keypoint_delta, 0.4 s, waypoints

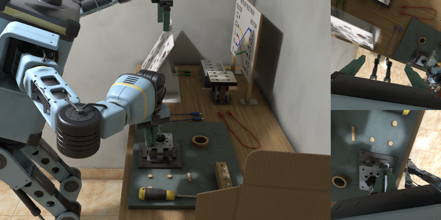R -29 637 942, 1 100 1, -90 1 -43, 8. L 2 359 1318, 0 100 0, 19 0 -98, 110. Base. Camera 734, 1 48 88, 100 -3 0

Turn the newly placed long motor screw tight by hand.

R500499500516500484481499512 L500500500500499500500499500 B500500500
